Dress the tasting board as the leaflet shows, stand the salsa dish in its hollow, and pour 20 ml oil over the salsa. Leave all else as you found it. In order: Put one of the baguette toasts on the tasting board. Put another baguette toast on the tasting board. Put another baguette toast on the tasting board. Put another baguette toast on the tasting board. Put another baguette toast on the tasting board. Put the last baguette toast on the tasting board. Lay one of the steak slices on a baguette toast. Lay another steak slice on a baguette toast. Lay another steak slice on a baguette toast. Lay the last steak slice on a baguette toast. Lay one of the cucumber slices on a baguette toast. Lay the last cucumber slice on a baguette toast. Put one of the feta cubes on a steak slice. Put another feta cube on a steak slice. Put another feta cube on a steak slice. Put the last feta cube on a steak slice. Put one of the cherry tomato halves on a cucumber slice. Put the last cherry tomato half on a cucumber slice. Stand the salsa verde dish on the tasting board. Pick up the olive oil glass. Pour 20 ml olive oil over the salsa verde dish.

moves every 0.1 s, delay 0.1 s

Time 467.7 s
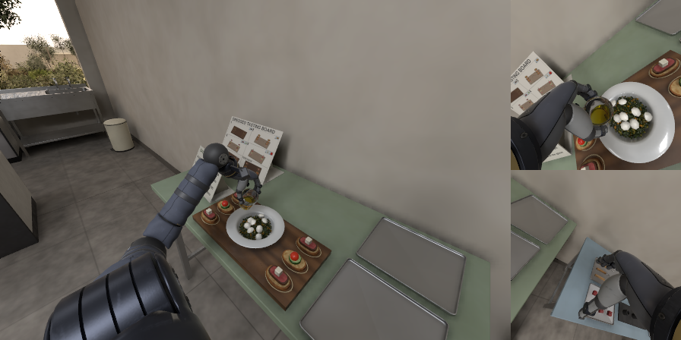C530 R630576252500600500577500563096t515488623i521606624m504606625r487607622l472604602e617551159 L495612397504600496429500430050t514487624i524421625m506422626r490457556l478459551e434608333

L499502502488499487500
L499502502487499487500
L499504501487500488500t504465491
L499504500489500489500
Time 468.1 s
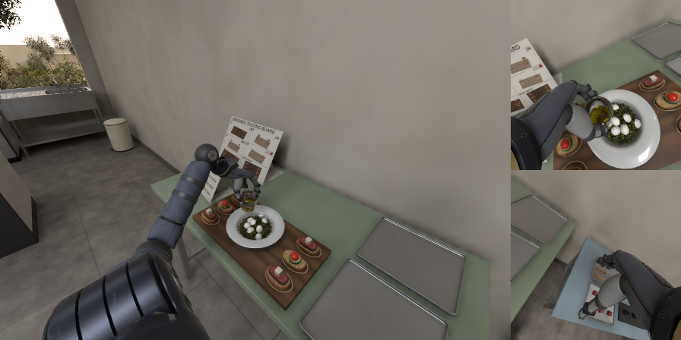C530 R630576252500600500577500563096t515488623i521606624m504606625r487607622l472604602e617551159 L495613397526593474429500430050t514487624i524421625m506422626r490457556l478459551e438611333

L499504500491500491500
L499503500493500494500
L500501500497500497500
hold
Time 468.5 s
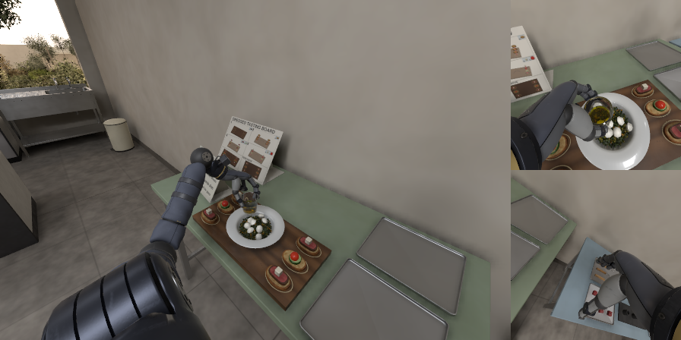C530 R630576252500600500577500563096t515488623i521606624m504606625r487607622l472604602e617551159 L496614397535587465429500430050t515487624i524421625m506422626r490457556l478459551e440613333

hold
hold
hold
L500498500503500504500
